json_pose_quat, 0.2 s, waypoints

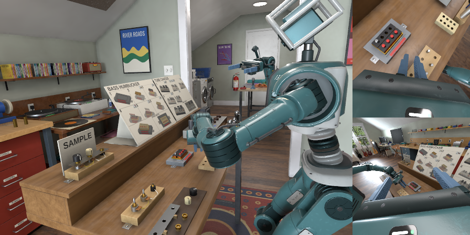R 314 -231 414, 64 75 -13, 76 -63 13, 110. L 441 60 77, 27 -55 -79, -90 -44 -1, 16. Base. Camera 127 990 458, 40 -89 -23, -92 -40 -5
{"right": {"position": [0.314, -0.231, 0.414], "rotation": [0.236, -0.661, -0.358, -0.616], "gripper": 0.110}, "left": {"position": [0.441, 0.060, 0.077], "rotation": [0.170, 0.800, -0.503, 0.278], "gripper": 0.016}, "base": [0.000, 0.000, 0.000]}

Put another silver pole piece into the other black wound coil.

{"left": {"position": [0.396, 0.057, 0.068], "rotation": [0.172, 0.800, -0.504, 0.277]}}
